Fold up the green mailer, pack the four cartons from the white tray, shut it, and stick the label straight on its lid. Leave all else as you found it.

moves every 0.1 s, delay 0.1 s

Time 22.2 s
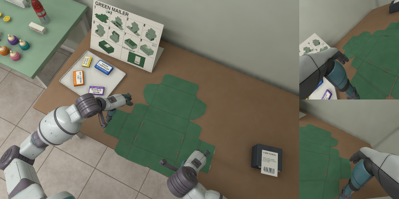C567 R549783288500600499574500567119t521486652i530630654m506630655e603738182 L463788355500600500426500432119t521513652i530370654m506370654e351782290

hold
R500497500e497507499 L500497500
R501490501e490518497 L501490501e496486503
R501481501501500499500e484521495 L501481501501500499500e493475505
R501473500e481516495 L501473501e493468506
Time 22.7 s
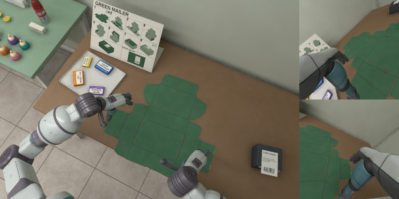C567 R549778288500600500574500567119t521486652i530630654m506630655e599743181 L464784356500600501426501432119t521513652i530370654m506370654e350777291

R500469500e480511497 L500469500e495468506
R500470500e481502497 L500470501e497469504
R500474500500500499500e482495496 L501474500e497471501
R500475500e483491495 L501476500500500499500e497471500
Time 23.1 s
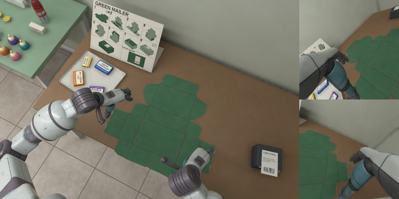C567 R549766288501600500574499567119t521486652i530630654m506630655e592745179 L464773356501600501426501432119t521513652i530370654m506370654e349765293

R500476500e483489494 L500475500e497472500
R500476500e483489494 L500476500e497473499
R500477500501500499500e481489493 L500478499e498474499
R500479500e479490492 L500478500e498474500
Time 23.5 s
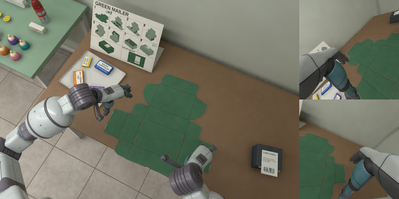C567 R549756288502600501574498567119t521486652i530630654m506630655e585740177 L464762356502600502426502432119t521513652i530370654m506370654e348754293

R499482500500500500500e476493492 L499482499e497474499
R499488499499500501500e473496491 L499487499500500501500e497476498
R499497499e472503490 L498495498499500502500e496481497
R499506498499500501500e477512493 L498503499e497488499
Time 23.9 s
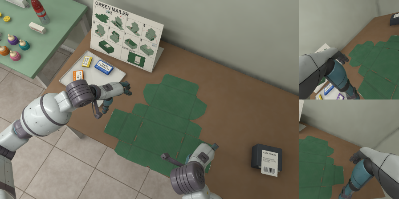C567 R549750288501600500574499567119t521486652i530630654m506630655e575738173 L463757356500600501426501432119t521513652i530370654m506370654e346745293

Re487513498 L499505499499500501500
hold
R501495502
hold
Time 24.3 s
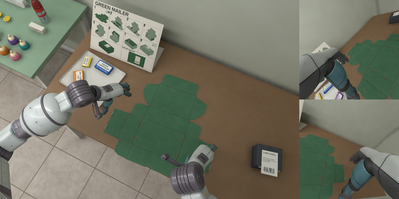C567 R549752288500600499574501567119t521486652i530630654m506630655e572742172 L463758355499600500426500432119t521513652i530370654m506370654e346743292

hold
B500499505
B500498517
B500496534
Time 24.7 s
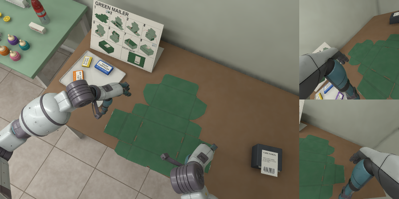C567 R547752289500600499573500568119t521486652i530630654m506630655e572742174 L461758355499600500428500431119t521513652i530370654m506370654e344743291

B500494550
B500493562
B500492571
B500491576
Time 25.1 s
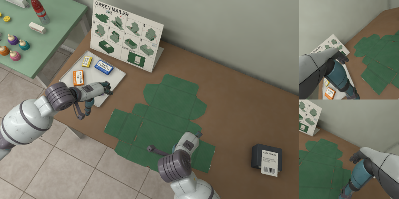C567 R530752303500600499561500579119t521486652i530630654m506630655e573742193 L434758354499600500439500420119t521513652i530370654m506370654e330743272

B500491577
B500492573
B500492566
B500493555
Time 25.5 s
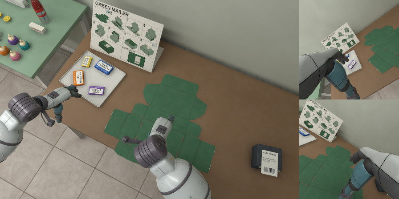C567 R506752316501600499544500590119t521486652i530630654m506630655e570742217 L402758346500600500457500410119t521514652i530370654m506370654e316744244

B500495541
B500498525
hold
hold
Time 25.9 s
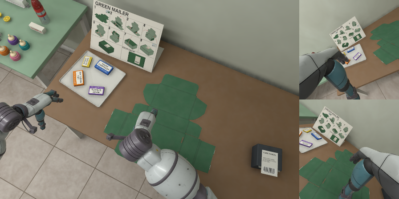C567 R496752319501600499536500593119t521486652i530630654m506630655e568741226 L389758341500600500465500406119t521514652i530370654m506370654e312744233

hold
hold
hold
hold
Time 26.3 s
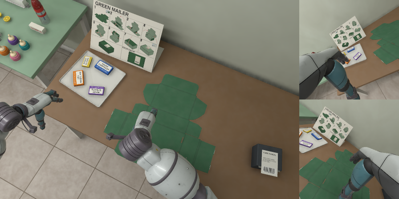C567 R496752319500600500536500593119t521486652i530630654m506630655e568742226 L389758341499600500464500407119t521514652i530370654m506370654e312743233

hold
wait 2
Li498500500m500515500
Li495500500m500548488
R500500500 L500500500i493500499m502569459
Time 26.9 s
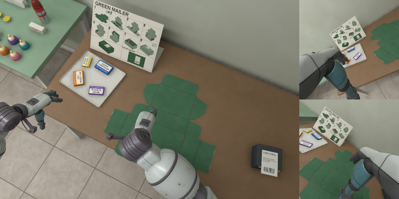C567 R496752319500600500536500593119t521486652i530630654m506630655e568742226 L389758341499600500464500407113t521514652i528371654m506390653e312743233

Li494500499m503555442
Lm503526454
Lm501506478
Lm500501494
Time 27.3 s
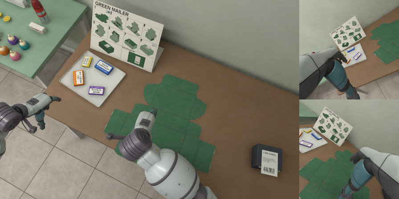C567 R496752319500600500536500593119t521486652i530630654m506630655e568742226 L389758341499600500464500407085t521514652i522371653m509445595e312743233

Lm500500498
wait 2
Ri499500500m500494500
Ri496500500m500465495
Ri494500499m501435470
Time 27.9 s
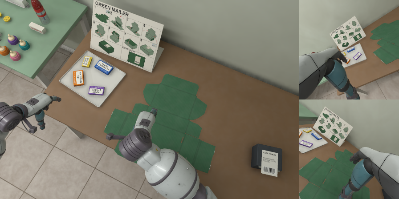C567 R496752319500600500536500593119t521486652i529630654m506626654e568742226 L389758341499600500464500407086t521514652i522371653m509445593e312743233

Ri493500499m502438449
Rm503463447
hold
hold
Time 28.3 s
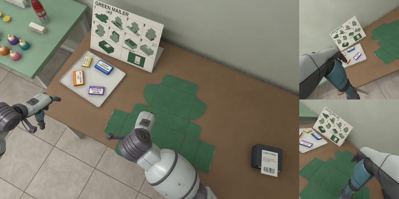C567 R496752319500600500536500593086t521486652i522630653m508556600e568742226 L389758341499600500464500407085t521514652i522371653m509445593e312743233

Rm500499496
hold
Rm500500499
R501501500t500501500i500492502 L501500499t500499500i500507502
R511515502500498502500t500504501i500488502 L518507492501501500500t500496501i500512502
R523534505501495504500t500507501i500487501 L539516483501503499500t500493501i500514501
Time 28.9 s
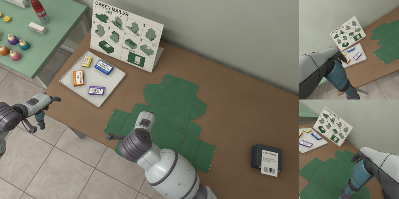C567 R496753319500600500536500593082t522487652i522625654m508554593e569742225 L390758341499600500464500407083t521513652i522375654m509445593e313744233

R534548506501493506500t500510501i500489500 L555523476501504499500t500491501i500512500
R537550506502492507500t500511500i500490500e524508455 L559521474502504499500t500489501i500510500
R536550506502492507500t500511500i500490500e523505458 L559521474502504499500t500489500i500510500
R535550506502492507500t500510500i500489494 L557523475502505498500t500489500i500511494
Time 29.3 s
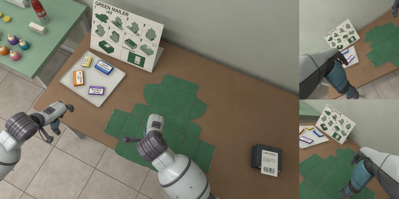C567 R508770322493600500527502596062t522499653i522610654m508554593e578745209 L411766333500600502460502408063t522502653i522391654m509445593e322753233

R534551506502492507500t499510500i500492493 L556524475502505498500t500489500i500507494
R535549507502493507500t500509498i501495492 L556522475502504498500t500491498i500505492
R535550506502493507500t501510491i501498494 L557522475502504498500t501490491i501502494
R535550506502493507500t501507495i500498498 L557523475502504498500t501493495i500502498
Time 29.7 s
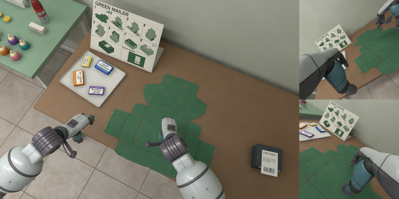C567 R519788324486599500517503598046t521510653i522599647m508554593e582747200 L430774324502600505455505411046t522489653i522401648m509445593e331761233

R525535504502495505500t500508502i501491497m500500498e506498487 L557524475502505499500t500493502i502509497m500500497
R512516502t500498502i500500499m500500501 L557523475502505499500t500503502i500500499m500501500
Rt501501494i500502500m500500501 L556522475502504498500t500499494i500498500m500500501
Rt500506494i500498500m500500499 L555523474502504498500t500493494i500501501m500500499
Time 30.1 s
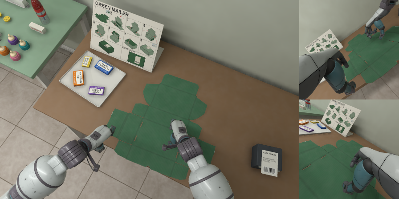C567 R529801326479598500510502599035t522518651i523593643m508554592e584746195 L454783315504600507450508414035t522482651i523408643m509446592e346772231

Rt500513495i501490499m500499496 L556523475502504498500t500486495i501510499m500501496
Rt500499497i500502500m500500501 L557522475502504498500t500502498i500498499m500500501
Rm500500502 L557523475502504498500t500504500i500496500m500500502
L555522475502504498500t500508499i499492501
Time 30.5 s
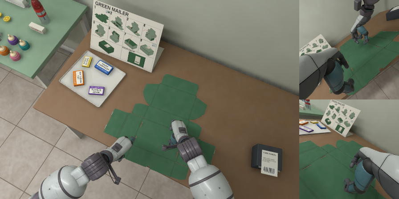C567 R529801326479598500510502599026t523526644i524590643m508554591e584746194 L477793305506599510445511417025t523474644i524410643m509446590e362780226

L538515483502503499500t500503498i500497500
L517507492
Li500500499
hold
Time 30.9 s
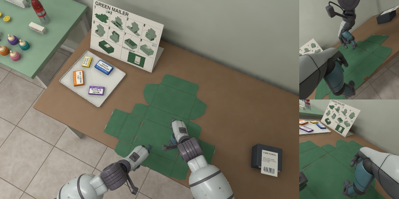C567 R529802326479598500510502599037t523519642i523597644m508554593e584747194 L493799299507599512442514420037t523481642i523402644m509446593e374784222

hold
hold
R499519500 L499519500
R498536500 L498537500
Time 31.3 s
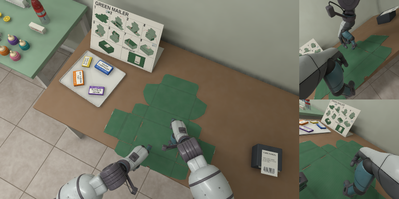C567 R529802326479598501510502599037t523519642i523598644m508554593e583747194 L492799299508599512442514420037t523481642i523403643m509446593e373784222

R497543498 L497546499
R499530500 L499535502
R500522500 L500521501
R500519500
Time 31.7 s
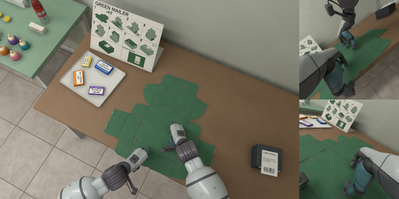C567 R528816326479598500510502599037t523519642i523597644m508554593e579751193 L492815299508599512442514420037t523481642i523403643m509446593e371784217

R500516499
R500516498t499501501
hold
Ri499500501
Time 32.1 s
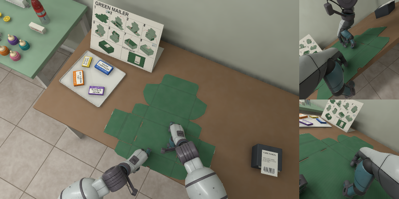C567 R528816326479598501510501599037t523519641i523598643m508554593e579751193 L492815298508599512442515420037t523481642i523402643m509446593e371784217

Ri499500501 Li500501501
Rt499500502
R500517499t499500502
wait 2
Rt499500503i500500502 L501501504
Ri499500502 L502499506
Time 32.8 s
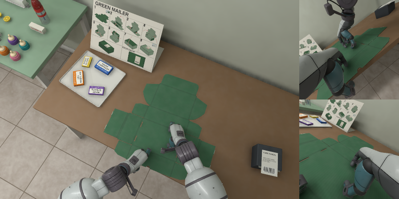C567 R528816326479598501510502599037t523519641i523598643m508554593e579752194 L492815298509599512442515420037t523481642i523402643m509446593e371784216

L502499507
L503499509
L504499509
L504500509i499499500
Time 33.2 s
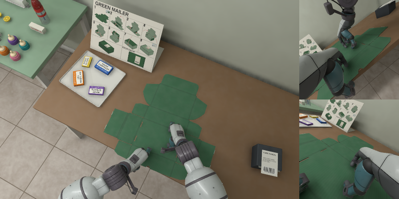C567 R528816326479598500510502599037t523519642i523597643m508554593e579752194 L492815300508599512442514420037t523482642i523403644m509446593e372784218

L504500508
L501501501i500499500
Rt498500502 L500501500
Lt499497499
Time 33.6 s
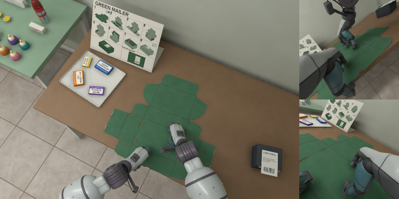C567 R528816326479598500510502599037t523519642i523597644m508554593e579752194 L492815300508599512442514420038t523482642i523403644m509446593e372784218

Lt500499500
Rt498501501
Lt499499500
L501500503
R501519498i499502501 L502500505499501500500t499499499
L503501507
L503502508
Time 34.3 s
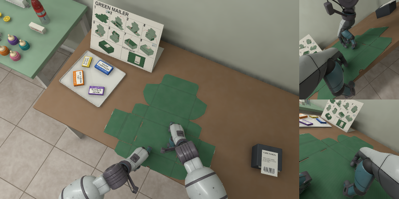C567 R528816326479598501510501599037t523519642i523597644m508554593e579752194 L493815301508599512442514420037t523482642i523402644m509446593e372784219

R500520499 L503501509
Rt498501501 L503496509t499497499
L503489508501500499500t498496499
R500520498 L503482508504500497500
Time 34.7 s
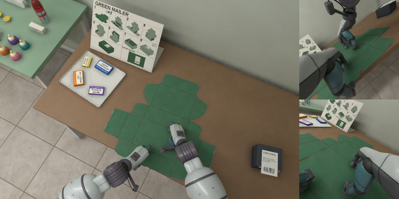C567 R528816326479598501511501599037t523519641i523598643m508554593e579752194 L493813302508599511441514420038t523483642i523402644m509446593e373784221

R500521498 L503477509507500494500t498496499
L503474512511500492500t499495498
L503474514514500490500t499494498
L504477514516500488500t500493497
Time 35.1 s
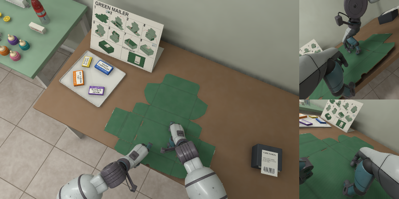C567 R528816327479598502511501599036t524520641i522599643m508554593e579752194 L494804305516596522443527422040t522484643i523402644m509446593e370784218

L505481515516500488500
Rt496499502i499498502 L506486517516500488500t500492497e496502479
R499522497i500498502 L507490521516500488500e502503479
Rt496498502i500497502 L509499525513500490500e508504486
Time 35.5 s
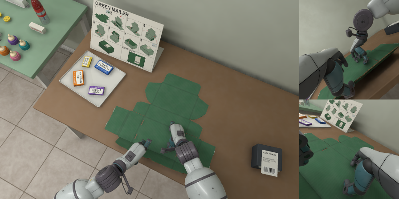C567 R529816327479598502511500599035t524521641i522600644m508554593e579752193 L495795310530586540449550431034t522479641i523402644m509446593e368784211

L511506529509500494500t501499500e513504499
Rt495497501i500497501 L513510532500499500500t501501501e513501523
Ri500497501 L514510530493500505500e512497542
Ri500497501 L510508522492500506500t500500501e508496537
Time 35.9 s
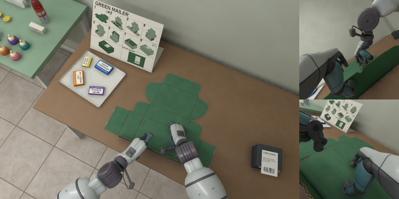C567 R529816327479598502511500599036t524520641i522599644m508554593e579752194 L499796320534582546451557434035t523480640i523402644m509446593e373785218

Ri500497501 Lt499499501
Rt494498502
Lt499500501
Lt499500501
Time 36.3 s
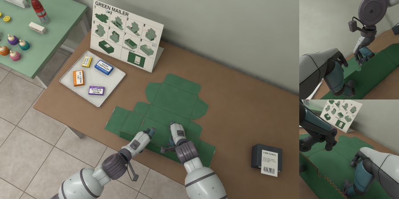C567 R529816327479598502511500599036t524520641i522599643m508554593e579752194 L501797323530586541449551431036t523480641i523402644m509446593e374784222

Ri500496501
L501503502496500502500
Rt493498501 L501504499489500508500
L499505497483500511500t499499500
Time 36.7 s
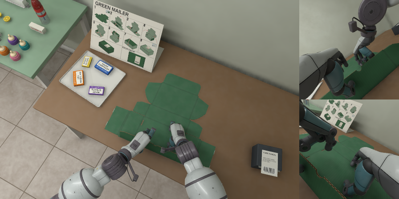C567 R529816327479598502512500599036t524520641i522598643m508554593e579752194 L500797322529588538448548429037t523481642i523402644m509446593e374783226

Ri500496501 L497507498478500510500t499499500
L494510499476500507500
Rt493498502 L493511501475500505500
L492513502474500504500
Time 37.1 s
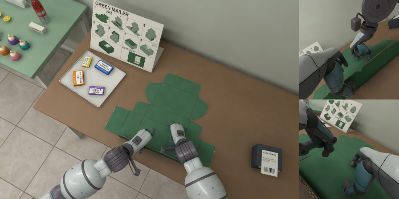C567 R529816327479598502512500599036t523519641i523598643m508554593e579752194 L499800320519597516445523420037t523481642i523402644m509446593e376781235

Ri500496501 L493513502474499505500
R499522495t492498501 L494515503475499507500
L497519503477500510500
L498521504481501511500
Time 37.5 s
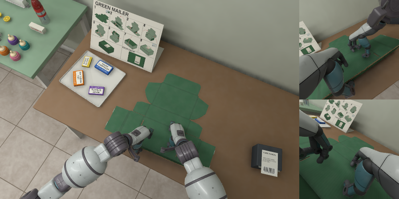C567 R528816327479598502512500599036t523520641i523598643m508554593e579752194 L495806318511597479446488417037t522482642i523402644m509446593e382778247

L499519503487501509500t499499499
L500519503492500505500
L501519502
L500517501t500499500
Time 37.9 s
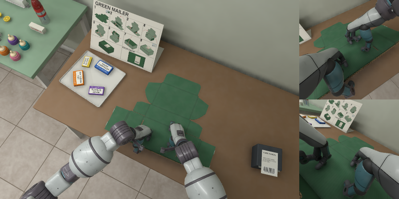C567 R528816327479598502512500599036t523519640i523598643m508554593e579752194 L494811318502593464447471420036t522481642i523403643m509446593e387776251

Rt493499502 L499516500
L499516500i499496501
R500523496t493498501 Li499496502
Ri500495501 Lt501500500
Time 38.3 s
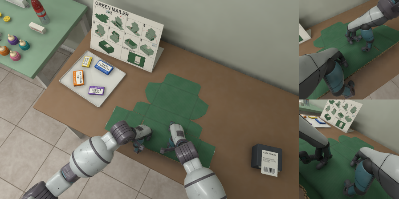C567 R528816327479598503512500599035t522521640i522598643m508554593e578752194 L494812318502594465447471420036t522482642i523405642m509446593e387776251

Li499495502
L500515500
Rt494497502 L500514500i498494503
Li498494503
Li498493503
Lt501499501
Rt494497501 Li498492503
Ri500494501
L499511501497500502500t501498500i498491503
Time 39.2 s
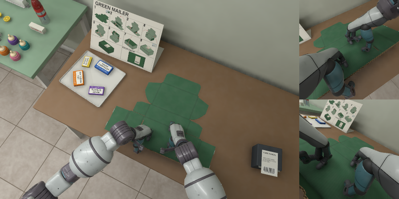C567 R528816327479598503512500599035t522520640i523598643m508554593e578753194 L494812318503594465447472420037t522483642i523405643m509446593e387777251

L499503501496502503500t501497500
L499498504496502504500i498490503
L501497509497502503500
Rt494498501 L503500512
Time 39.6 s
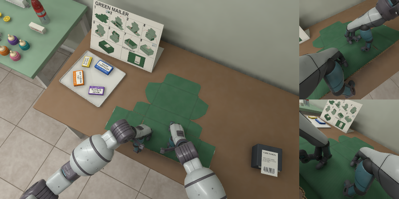C567 R528816327479598503512500599036t522519640i523597643m508554593e579753193 L493810319499593463446468422038t523481642i522398646m509446593e388776253

L503508509
Ri500496502 L502515505i499500499
Rt495500501 L501520502t499499500i499500499
Ri500497502 L500522500i499499500
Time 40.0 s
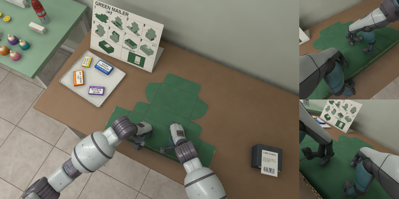C567 R528816327479598503512499599036t522519640i523596644m508554593e578753193 L495811322500593463446469422037t524481642i522402644m509446593e389775255

R500525495i500497501 Li499497501
Rt495500501i500497501
Lt499500499
Rt495500501i500497501 L498518498496500502500
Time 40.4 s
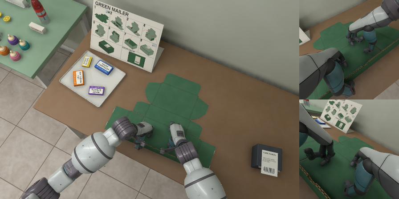C567 R528816327479598503511499599036t522520640i523597644m508554593e578752193 L495811322500594465446470421036t523481642i523403642m509446593e389775254

hold
L498517498
R501523496 Li498495503
L498516498t499501500
Lt500501501i499495504
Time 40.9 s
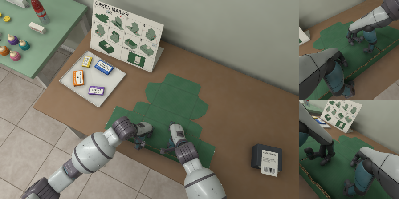C567 R528816327479598503511499599035t522520640i523598643m508554593e579753193 L495811322500593464446470422036t522481641i523403642m509446593e389775255

Rt496499501 Li498495504
hold
hold
R504501499496500500500 L498516497t500499500i498494503
R507479501495501500500 Lt500498500i498493503
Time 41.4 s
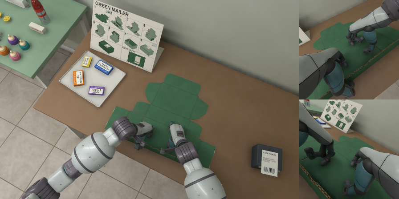C567 R528816326480598502511500599036t520520640i523598644m508554593e579752193 L495811322500594465446470421037t522482642i523403643m509446593e389775254

R511459501496502501500t499499501
R512446497497501501500t503499501i500501499 L497515496
R514451484t504499501i500503499e523475491 L497514496i498491503
R516458476499499500500e525475482 Li498490503
